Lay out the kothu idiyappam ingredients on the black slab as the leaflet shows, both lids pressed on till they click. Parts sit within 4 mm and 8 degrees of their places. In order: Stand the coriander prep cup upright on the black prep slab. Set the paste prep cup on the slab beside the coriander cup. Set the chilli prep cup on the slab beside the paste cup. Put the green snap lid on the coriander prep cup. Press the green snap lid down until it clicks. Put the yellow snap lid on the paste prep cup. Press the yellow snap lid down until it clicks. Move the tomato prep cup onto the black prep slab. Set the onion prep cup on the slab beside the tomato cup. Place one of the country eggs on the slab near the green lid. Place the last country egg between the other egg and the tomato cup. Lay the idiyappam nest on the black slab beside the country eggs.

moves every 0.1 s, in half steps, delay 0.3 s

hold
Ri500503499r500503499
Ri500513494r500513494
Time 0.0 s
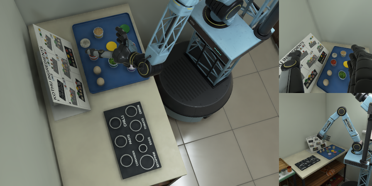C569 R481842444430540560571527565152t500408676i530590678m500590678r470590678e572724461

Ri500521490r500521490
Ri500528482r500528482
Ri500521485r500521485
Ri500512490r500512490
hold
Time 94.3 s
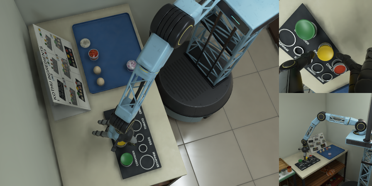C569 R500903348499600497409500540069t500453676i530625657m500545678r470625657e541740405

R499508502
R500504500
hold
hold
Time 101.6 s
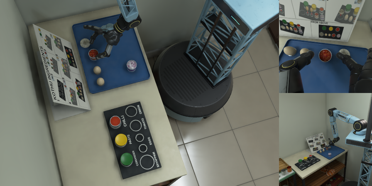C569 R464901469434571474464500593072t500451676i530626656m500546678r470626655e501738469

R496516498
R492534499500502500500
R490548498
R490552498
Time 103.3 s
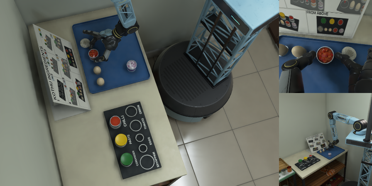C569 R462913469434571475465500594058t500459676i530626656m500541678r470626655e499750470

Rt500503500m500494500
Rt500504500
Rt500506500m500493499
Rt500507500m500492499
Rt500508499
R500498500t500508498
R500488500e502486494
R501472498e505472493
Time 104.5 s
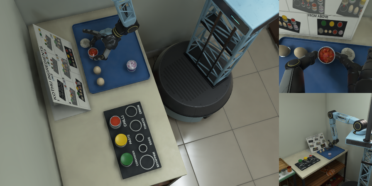C569 R462908468434571475465500594047t500466676i530626656m500537679r470626655e500745469

R503482493
R502494496
hold
hold
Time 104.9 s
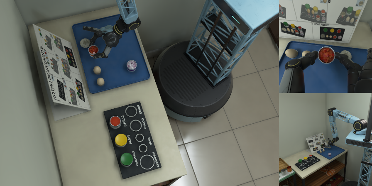C569 R463899466434571475465500594047t500466676i530626656m500537679r470626655e502737468

R506488492500498500500
R514476478500496500500
R528472449500494500500e517470464
R543476425501490498500e524476447
R552486409501488498500e527484436
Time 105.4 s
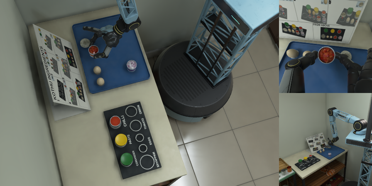C569 R464898465434571475464500593047t500466676i530626656m500537679r470626655e503734467

R556492404500488500500e529492432
R556498400500486500500e529498432
R557502401501486498500e530500434
R557504400500486500500e531502433
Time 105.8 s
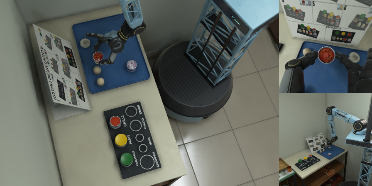C569 R472894451436571471458500591047t500466676i530626656m500537679r470626655e507730458

R557506400500486500500e533506433
R557508401500486500500e534508436
R557508402500486500500e535508439
R557510400498486499500e537510438
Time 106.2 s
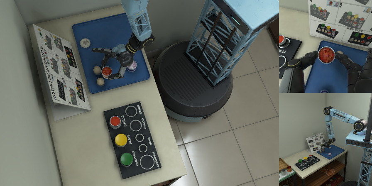C569 R485894428440572464448500586047t500466676i530626656m500537679r470626655e515731440

R557510402498488499500
R559512401500488500500
R557514402500486500500
R557516402500486500500e543516444
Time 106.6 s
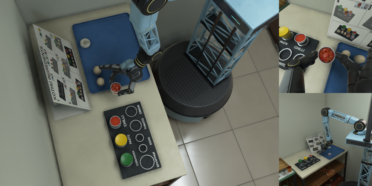C569 R496896409443572459441500581047t500466676i530626656m500537679r470626655e521732430

R556516404499486502500e549518440
R555516406497486501500e547520446
R551518415498488499500e541520454
R537518438500492500500e529518467
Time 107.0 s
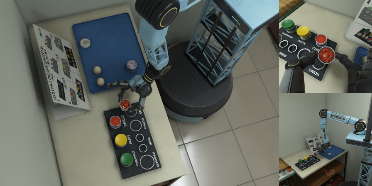C569 R508899389447572454434500575047t500466676i530626656m500537679r470626655e530735418

R524514458499494502500
R512508481
R503502493
hold
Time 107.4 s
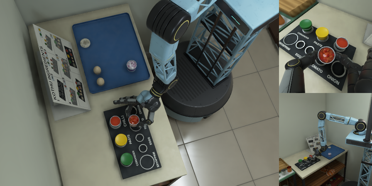C569 R518903371451571449428500569047t500466676i530626656m500537679r470626655e538739408

hold
hold
R504508506
R505516509
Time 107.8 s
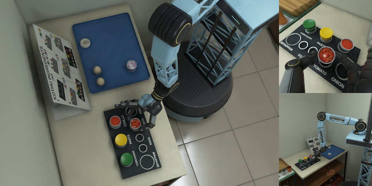C569 R519904368451570448427500568047t500466676i530626656m500537679r470626655e539741406

R504520506
R501518503
R502518501
R502516501
R500510500
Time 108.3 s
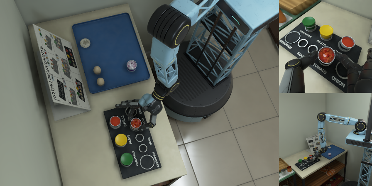C569 R520907369451570448427500568047t500466676i530626656m500537679r470626655e539743406

hold
R499500502501500498500
hold
hold
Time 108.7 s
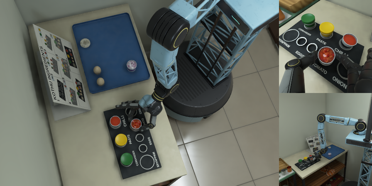C569 R520910369451570448427500568047t500466676i530626656m500537679r470626655e538747406

R500500500t500491500m500505500
Rm500506500
Rt500490500m500506500
Rt500491500m500504500
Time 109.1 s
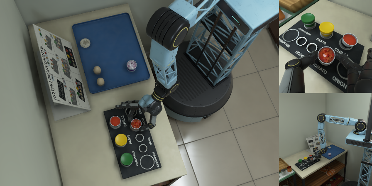C569 R520910370452571448427500568047t500466676i530626656m500537679r470626655e538746406

Rt500494500m500501499
Rt500498500
hold
hold
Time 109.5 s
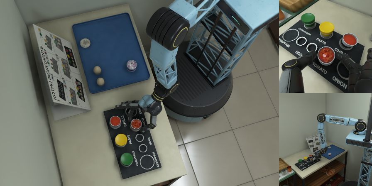C569 R520910369452571448427500568062t500457676i530626656m500542679r470626655e538746406

hold
R497486503
R495470507
R495452522500502500500
R498446540500504500500e501446513
R495456568500508500500e488456523
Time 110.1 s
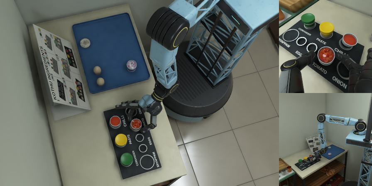C569 R520908370452571448427500568064t500455676i530626656m500542678r470626655e538743407

R497474590501510498500e477476529
R495488604501512498500
R494494606501512498500
R496498607503512499500
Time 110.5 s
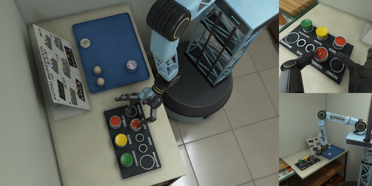C569 R519899378450571450429500570064t500455676i530626656m500542678r470626655e537736410

R496498607503512499500
R497500605501512498500e465514535
R497500605501512498500
R497502605501512498500
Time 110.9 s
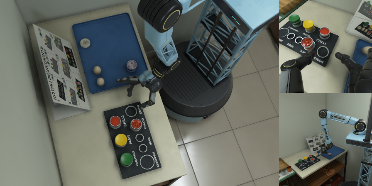C569 R518897400447572455435500576064t500455676i530626656m500542678r470626655e529735418

R496504607500512500500
R493506608500512500500e462530545
R495506604501512498500
R498508597502512501500
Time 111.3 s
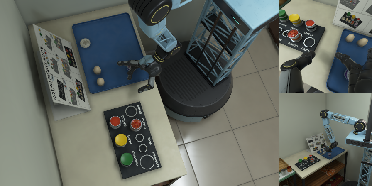C569 R518897422445573460442500581064t500455676i530626656m500542678r470626655e521738427

R497510590502510501500
R498512566500508500500
R497510544e485520520
R500508520e494512504
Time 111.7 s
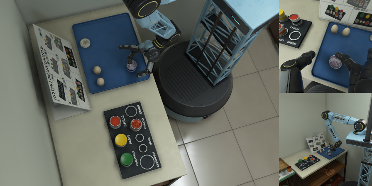C569 R517898444442574466449500586064t500455676i530626656m500542678r470626655e513745437

hold
hold
hold
hold
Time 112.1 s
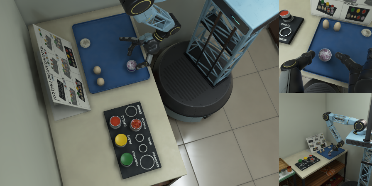C569 R516900454441574467452500588064t500455676i530626656m500542678r470626655e510750442

R496516498
R491534496
R489548495
R492554494
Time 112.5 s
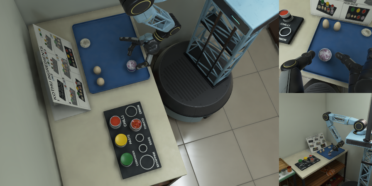C569 R516900454441574468452500588064t500455676i530626656m500542678r470626655e510750442

R495542496e499540491
R498526499e502526494
R500512500
R500504500
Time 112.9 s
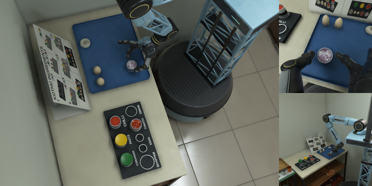C569 R514910453441574468452500588064t500455676i530626656m500542678r470626655e509758443

hold
hold
hold
Rt500509500m500494500
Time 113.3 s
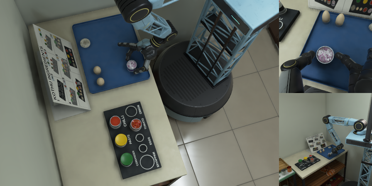C569 R514913453441574468452500588064t500455676i530626656m500542678r470626655e509762442

hold
Rt500509500m500494500
Rt500506500m500494500
hold
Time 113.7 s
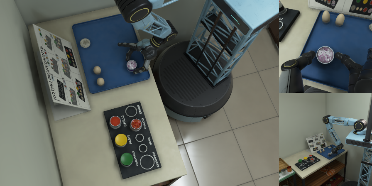C569 R514913453441574468452500588056t500459676i530626656m500539678r470626655e509762442

Rt500503499m500495499
Rt500505499m500493499
Rt500506498m500492498
Rt500507498
Rt500508498
Rt500508498
Rt500508499
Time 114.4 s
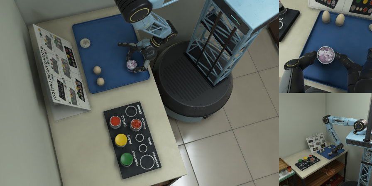C569 R514913453441574468452500588048t500464676i530626656m500535679r470626655e509762442

R500498500
R500486500
R500470500
R500452494
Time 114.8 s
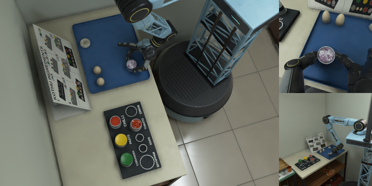C569 R514913453441574468452500588047t500466676i530626656m500536678r470626655e509762442

R500442489e508434491
R500448485
R499464487
R499482491
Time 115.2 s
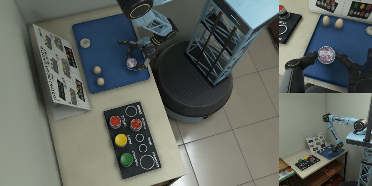C569 R514904452441574468452500588047t500466676i530626656m500537679r470626655e510752442

hold
hold
hold
R499496487500498500500
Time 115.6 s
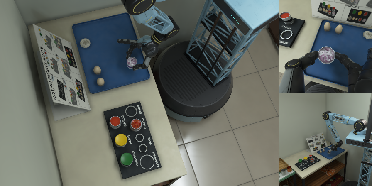C569 R514899450441574468452500588047t500466676i530626656m500537679r470626655e511746441

R499494467500494500500
R498494438503486499500
R499498415503482499500e532470455
R499500400501478498500e536468450
R498500393501476498500e537470455
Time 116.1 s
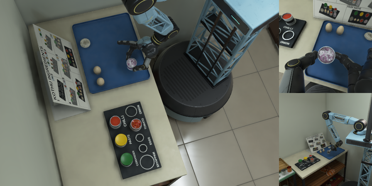C569 R514899447441574467451500587047t500466676i530626656m500537679r470626655e512745439

R498502393501476498500e534474460
R498504393500476500500e535480458
R499506391498474499500e530486465
R498508391498474499500e529494467
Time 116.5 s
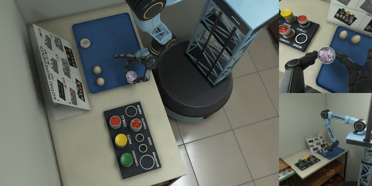C569 R514899427448575459438500578047t500466676i530626656m500537679r470626655e519739430

R497510399500478500500e525498472
R498512408499480502500e519502476
R498512432499484502500e511510485
R499512456498490499500e507512490
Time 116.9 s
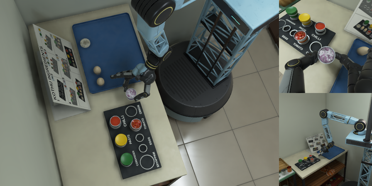C569 R513900404456574450425500566047t500466676i530626656m500537679r470626655e526736422

R500508480498496499500
R500502496500498500500
hold
hold
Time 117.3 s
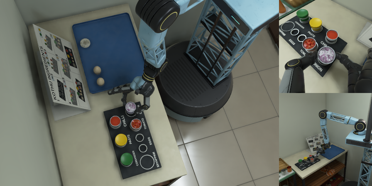C569 R513903388462574445418500557047t500466676i530626656m500537679r470626655e529737418

hold
R505510504
R509520508498500499500
R508524508
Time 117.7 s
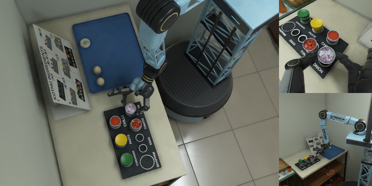C569 R513903388462574444417500556047t500466676i530626656m500537679r470626655e529738417

R502522505
R502520501
R500518500
R500512500
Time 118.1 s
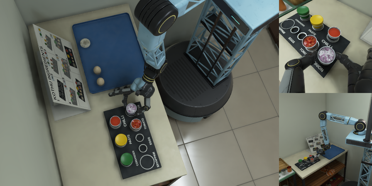C569 R514907389462574444417501556047t500466676i530626656m500537679r470626655e528741418

hold
hold
Rt500491500m500506500
hold
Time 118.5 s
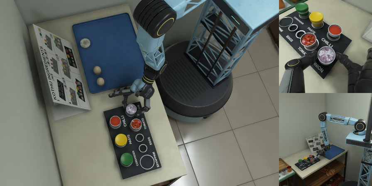C569 R514910389462573444417501556047t500467676i530626656m500537678r470626655e527745418

Rt500490500m500506500
Rt500490500m500504500
Rt500494500m500501500
Rt500497500
hold
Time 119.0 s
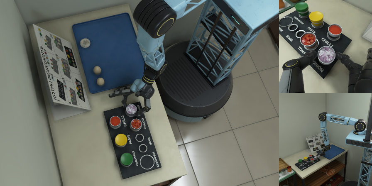C569 R514911389462574444417501556059t500459676i530626656m500542678r470626655e527745418

Rt500501500
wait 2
R497484503
R493468506500502500500
R490454509501506498500e506448507
R486448512502514494500e509438508
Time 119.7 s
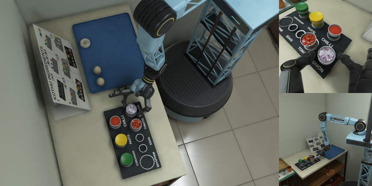C569 R514910389462574444417501556065t500455676i530626656m500543678r470626655e527744418

R480460517504524491500e509444508
R472478525507532490500e504458510
R469490526508534491500e507470505
R471492527508536491500e512474498
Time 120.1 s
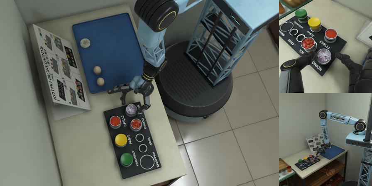C569 R512902391461575446420502560065t500455676i530626656m500543678r470626655e528736419

R472494525508536492500e517478490
R472496525509536495500
R470498524510536498500
R472498525510536498500
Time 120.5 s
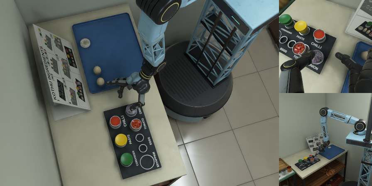C569 R506899397455580462440504580064t500455676i530626656m500543678r470626655e530727420

R474498526510536498500
R473498523509536499500
R471500522510538502500
R473502523510536502500e556510445
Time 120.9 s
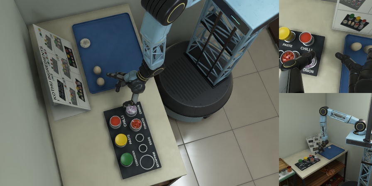C569 R500898402450583477460501591064t500455676i530626656m500543678r470626655e533725418

R473502523509536504500e562514441
R473502523510536507500e564520440
R473502523510536507500e570528436
R473502523510536507500e576534434
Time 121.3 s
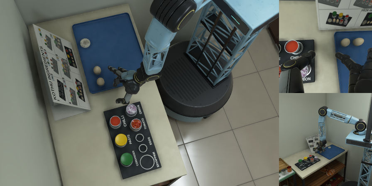C569 R494898407446584495485496599064t500455676i530626656m500543678r470626655e541725410

R475502522508534508500e580544434
R477502518507530509500e569546445
R473502517506528511500e531536472
R471504522506530511500e481526505
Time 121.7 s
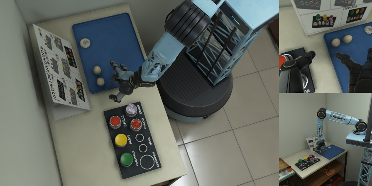C569 R489899413444582514511490599064t500455676i530626656m500543678r470626655e553730399

R469506528505534513500e454522522
R469508528505536513500
R471508527505534515500
R472508525505530515500
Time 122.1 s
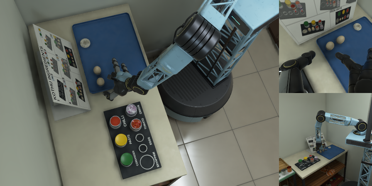C569 R483899417444577529533489594064t500455676i530626656m500543678r470626655e559736394

R477510523503524514500
R482510516502518512500
R490508509501512507500
R497506503
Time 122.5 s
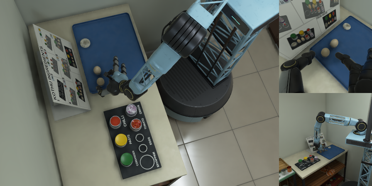C569 R477901423446571545556490582064t500455676i530626656m500543678r470626655e550742398

hold
hold
hold
hold
